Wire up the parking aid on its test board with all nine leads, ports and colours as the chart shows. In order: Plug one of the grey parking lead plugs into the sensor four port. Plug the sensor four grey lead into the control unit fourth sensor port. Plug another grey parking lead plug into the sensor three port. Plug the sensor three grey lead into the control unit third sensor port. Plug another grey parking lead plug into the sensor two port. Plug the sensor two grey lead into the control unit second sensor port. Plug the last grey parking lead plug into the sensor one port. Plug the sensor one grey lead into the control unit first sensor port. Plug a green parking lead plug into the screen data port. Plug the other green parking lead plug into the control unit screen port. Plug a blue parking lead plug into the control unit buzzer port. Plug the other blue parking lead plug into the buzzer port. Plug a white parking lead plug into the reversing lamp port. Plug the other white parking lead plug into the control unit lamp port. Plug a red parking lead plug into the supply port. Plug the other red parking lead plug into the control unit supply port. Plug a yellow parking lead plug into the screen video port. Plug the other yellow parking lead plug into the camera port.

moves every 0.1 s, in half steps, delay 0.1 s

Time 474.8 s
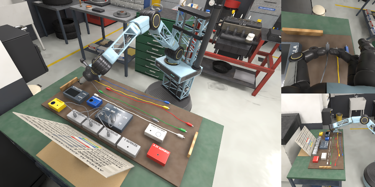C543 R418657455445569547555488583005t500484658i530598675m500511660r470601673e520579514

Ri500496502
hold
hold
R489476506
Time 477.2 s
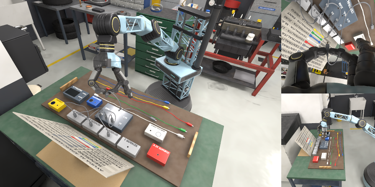C543 R476613364503585448597511523005t500484658i530595677m500511660r470596676e521591500

R573570397470510472500e476512508
R567592406476506477500
R557606419481506482500
R548610435486504487500
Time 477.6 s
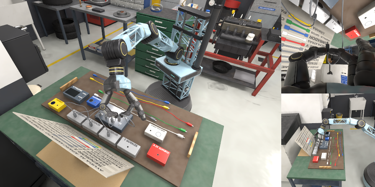C543 R488627346511576435599500517005t500484658i530595677m500511660r470596676e518594499

R537606450491502492500
R526586466494500497500
R520566477496500497500
R510540488
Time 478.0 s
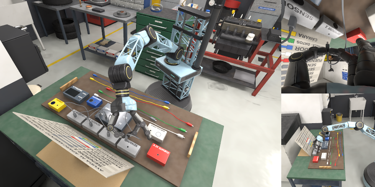C543 R496648336514571431599495515005t500484658i530595677m500511660r470596676e515601496

R505518495
hold
hold
hold
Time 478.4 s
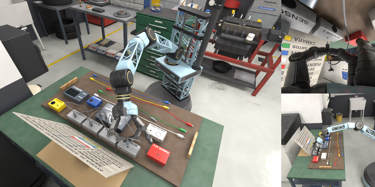C543 R496650335514571431599495515005t500484658i530595677m500511660r470596676e515602496

R500512500500500502500
R502522500
R502524500
R500516502
R500510500
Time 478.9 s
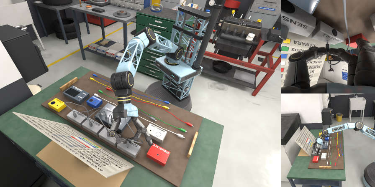C543 R497653335513571431599496515005t500484658i530595677m500511660r470596676e514602496

R500512500
hold
hold
R500508500
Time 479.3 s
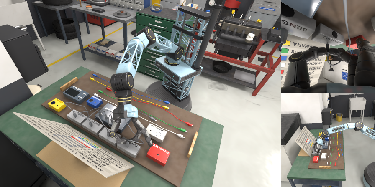C543 R496655335513571431599496515005t500484658i530595677m500512660r470596676e514602496

hold
hold
R500510498
R500514498
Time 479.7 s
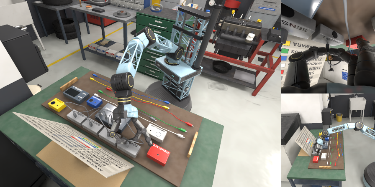C543 R496655335513571431599496515005t500484658i530595677m500512660r470596676e514602496

R500516498
R500518498
R500522498
R500522498
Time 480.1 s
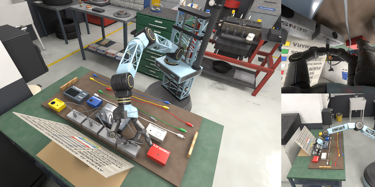C543 R496655335513571430599496515005t500484657i530595677m500512660r470596676e514603496

R500522498
hold
R502514498
hold
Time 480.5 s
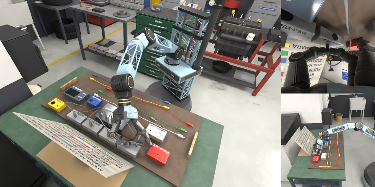C543 R496656335513571430599496515005t500484657i530595677m500512660r470596676e514603496

hold
R500508498t500508496m500487493r500499500
R500504498t500499500m500499500r500501500
R500504498500500500500m500501500r500501500
R500500500t500499500
R497480516t500499500m500501500r500499500
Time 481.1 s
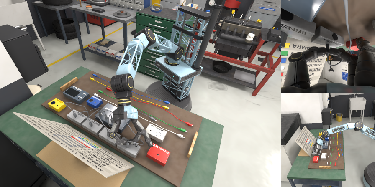C543 R496657335513571431599496515007t500483657i530595677m500513660r470597676e514603496

R494454533t500498500m500501500
R490424555t500495500i500505497m500506500r500505497
R492412568502502498500t500492500i500517491m500509500r500516491
R509410575507510485500t500495500i500520488r500520488
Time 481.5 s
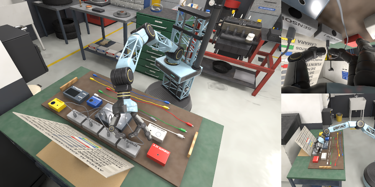C543 R495648341513571430599496515011t500481657i530595676m500515660r470597675e513596503

R531416575514518468500i500516490r500519487
R546444563520528455500i500514490r500512491
R552470550523534449500t500500501i500510492r500508494
R554490540527536448500t500500501r500505496
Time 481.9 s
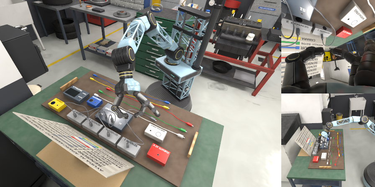C543 R500632356518573434597477501023t500476657i530618663m500522660r470619661e516583514

R550494537527536448500i500503497
R550496539529536450500i500502498r500502499
R550498539531536451500
R550496537533536451500
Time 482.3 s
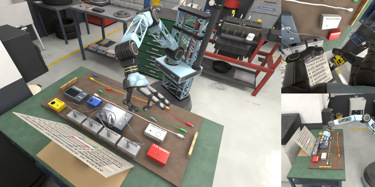C543 R512630365530576442576445466023t500476658i530624657m500522660r470625657e521576518

R548500537535536453500
R548500537536536456500
R548500537536536456500
R546502537538538456500
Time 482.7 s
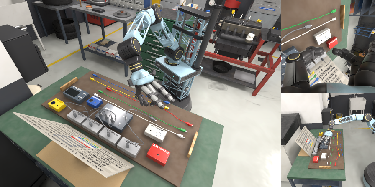C543 R523630373541577451542437435023t500476658i530624657m500522660r470625657e524573519

R546502539540538458500
R550502539540536460500
R550508539541536461500
R550510539543536463500
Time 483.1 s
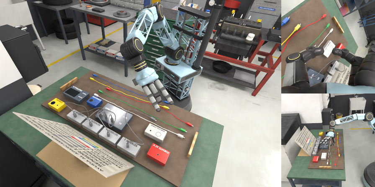C543 R533631381551576460504451413023t500476658i530624657m500522660r470625657e528569521

R552514540545534463500
R554522540547534466500
R555528542547534466500
R559544545546532468500
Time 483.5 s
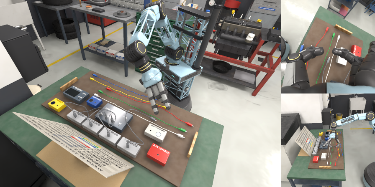C543 R543633389560573468475480405023t500476658i530624657m500522660r470625657e530567522

R557560547546530472500
R552570542534522480500
R541572534522514488500
R521560520511506494500
